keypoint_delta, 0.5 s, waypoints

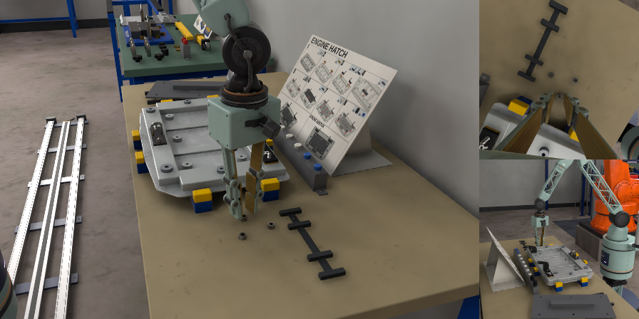R 9 519 743, 0 100 0, -82 0 -57, 28. Camera 558, 0 48 88, 100 0 0

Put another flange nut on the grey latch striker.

R500513500496501506505501494
